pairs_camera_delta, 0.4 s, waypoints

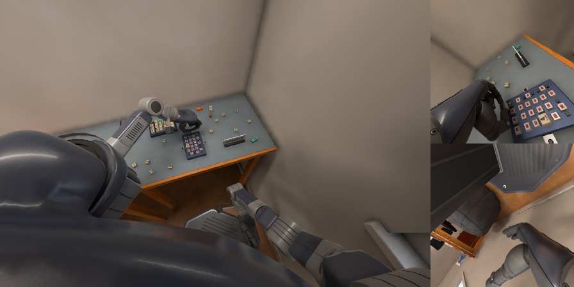R 167 445 645, 34 63 -70, 12 71 70, 96, tips 15 -12 123, 21 106 124, 4 106 125, -13 107 122, -28 104 102. L -111 -65 728, 6 48 87, -90 40 -16, 5, tips 18 -31 107, 19 -60 108, 7 -44 66, -10 -41 59, -22 -41 53. Base. Camera 1438, 0 -52 -86

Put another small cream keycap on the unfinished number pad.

R: position x=+0 y=+0 z=+0 rotation rx=+0.0 ry=-0.1 rz=+0.0 | L: position x=-37 y=+22 z=+1 rotation rx=-0.6 ry=+3.7 rz=+6.5 grip=-5 thumb thumb_x=-1 thumb_y=-2 thumb_z=-2 index index_x=+1 index_y=+4 index_z=-2 middle middle_x=+0 middle_y=+0 middle_z=+0 ring ring_x=+0 ring_y=+0 ring_z=+1 little little_x=+1 little_y=+0 little_z=+0 | base forward=+0 left=+0 turn_left=+0.0
